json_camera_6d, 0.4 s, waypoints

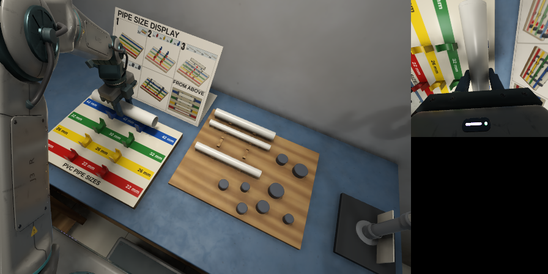R -275 -99 748, -9 55 83, 43 -73 53, 41. Base. Camera 1493, 9 -55 -83
{"arm": {"position": [-0.275, -0.099, 0.748], "rotation": [-0.899, -0.405, 0.168, 0.428, -0.730, 0.532], "gripper": 0.041}, "base": [0.000, 0.000, 0.000]}

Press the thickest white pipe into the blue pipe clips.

{"arm": {"position": [-0.276, -0.096, 0.754], "rotation": [-0.899, -0.406, 0.167, 0.428, -0.731, 0.531], "gripper": 0.001}, "base": [0.000, 0.000, 0.000]}
